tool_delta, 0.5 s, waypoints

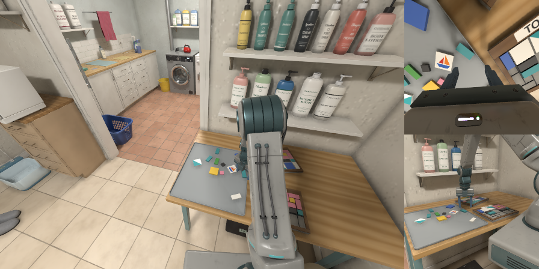R 225 685 518, 7 100 6, 66 0 -75, 62. Base. Camera 749, 0 62 78, 100 0 0

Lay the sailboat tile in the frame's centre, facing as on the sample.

R513424517499490536500 B500500500
